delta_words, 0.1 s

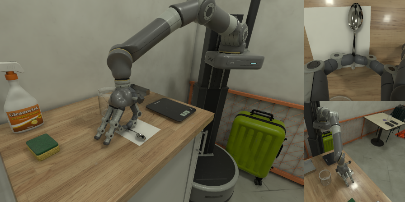R -92 372 537, 7 99 -15, -68 -6 -73, 0, tips 0 -13 158, 30 112 167, 0 9 160, -30 114 166. Camera 382, 1 41 91, 100 -3 0

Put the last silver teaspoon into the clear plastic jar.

R up 22t500503498i500500499m500495497r500502499
